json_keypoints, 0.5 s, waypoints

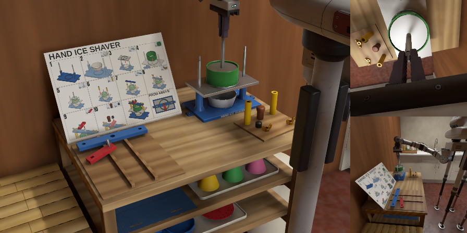R 819 -61 280, 0 1 -100, 100 4 0, 9. Camera -430 697 740, 80 -36 -47, -43 -90 -2
{"arm": {"points": [818.8, -62.2, 399.5, 804.6, -62.0, 279.5, 833.1, -60.9, 279.5]}}

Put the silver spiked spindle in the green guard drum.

{"arm": {"points": [819.2, -61.9, 361.5, 809.2, -61.6, 241.5, 829.2, -60.8, 241.6]}}
